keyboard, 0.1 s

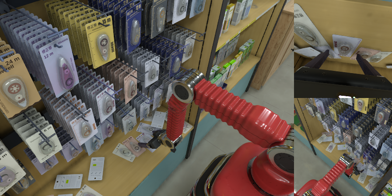R -8 1164 806, -51 69 51, -71 1 -71, 115. Camera 1188, -1 71 71, 100 1 0

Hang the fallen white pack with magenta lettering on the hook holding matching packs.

> d5 s5 x38
